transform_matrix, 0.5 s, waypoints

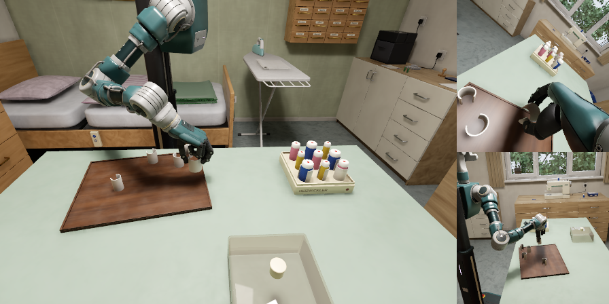R 241 -448 83, 0 0 -100, 93 36 0, 35, tips 15 21 124, 24 71 126, 6 71 125, -10 40 61, -21 39 55. Base. Camera 473 -997 487, -19 82 -54, 97 24 3
matrix: -0.359 0.933 -0.001 0.241 0.933 0.359 -0.001 -0.448 0.000 -0.001 -1.000 0.083; gripper: 0.035; thumb: 0.015 0.021 0.124; index: 0.024 0.071 0.126; middle: 0.006 0.071 0.125; ring: -0.010 0.040 0.061; little: -0.021 0.039 0.055
base: 0.000 0.000 0.000

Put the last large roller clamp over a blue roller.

matrix: -0.119 0.993 -0.002 0.332 0.993 0.119 0.000 -0.404 0.000 -0.002 -1.000 0.146; gripper: 0.020; thumb: 0.016 0.031 0.123; index: 0.023 0.064 0.125; middle: 0.006 0.067 0.124; ring: -0.010 0.041 0.057; little: -0.021 0.040 0.052
